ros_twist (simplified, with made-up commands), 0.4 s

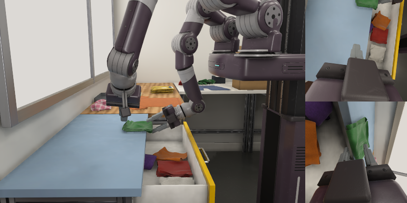R 391 -123 808, 91 1 -42, 42 1 91, 44. L 472 210 938, 8 -63 -78, -100 -1 -10, 0. Base. Camera 376 994 1136, 1 -98 -19, -100 -1 -1

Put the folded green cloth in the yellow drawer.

right_twist: {linear: {x: 0.017, y: -0.001, z: -0.004}, angular: {x: 0.00, y: 0.00, z: 0.00}}
right_gripper: {position: 0.044}
left_twist: {linear: {x: 0.000, y: 0.000, z: 0.000}, angular: {x: 0.00, y: 0.00, z: 0.00}}
left_gripper: {position: 0.001}
cmd_vel: {linear: {x: 0.000, y: 0.000}, angular: {z: 0.000}}
